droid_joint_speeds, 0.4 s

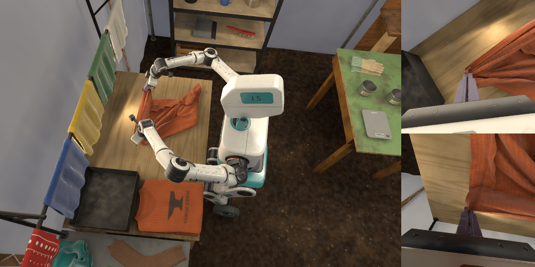R joints 92 43 -81 81 75 -80 31, 644 -265 939, 43 2 -90, -12 99 -3, 3. L joints 123 18 -127 84 -68 55 34, 593 87 938, 34 -10 -93, -36 -93 -3, 3. Torso joints 283. Base. Camera 203 672 2304, 3 -46 -89, -98 -18 6

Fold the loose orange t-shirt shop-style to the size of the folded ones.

[0.00, 0.02, 0.01, 0.01, 0.01, -0.01, -0.01, 0.98, 0.03, 0.18, 0.01, 0.15, -0.11, 0.02, 0.39, 1.00, 0.000, 0.000, 0.000, 0.000]
